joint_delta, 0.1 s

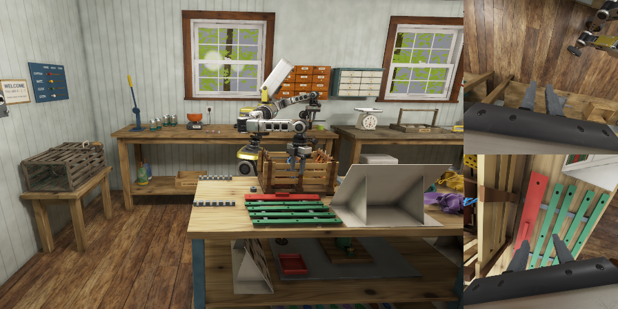R joints 97 96 -92 84 -91 95 -62, 314 -598 1001, 0 0 -100, 77 -64 0, 46. L joints 124 83 -105 105 -81 107 -48, 360 430 1092, 0 0 -100, -94 -33 0, 19. Torso joints 436. Base. Camera 355 -1764 1403, -29 92 -28, 95 30 1

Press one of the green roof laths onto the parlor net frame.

R468495472422512441552500
